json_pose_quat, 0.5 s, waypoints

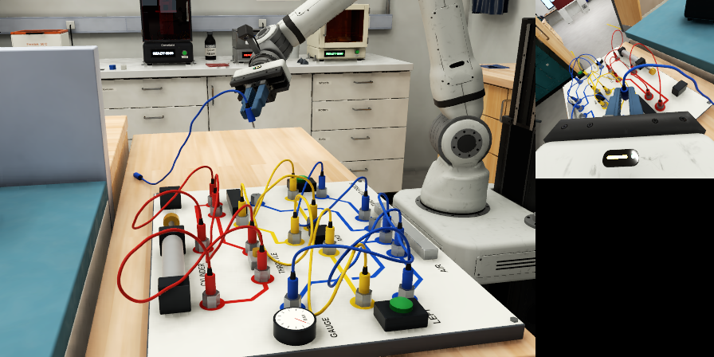R 543 75 207, 35 81 -47, 82 -51 -26, 12. Base. Camera 701 1074 402, -18 -93 -31, -98 19 0
{"arm": {"position": [0.543, 0.075, 0.207], "rotation": [0.344, -0.778, -0.359, -0.385], "gripper": 0.012}, "base": [0.000, 0.000, 0.000]}

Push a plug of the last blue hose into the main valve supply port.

{"arm": {"position": [0.533, 0.074, 0.107], "rotation": [0.328, -0.679, -0.501, -0.425], "gripper": 0.000}}
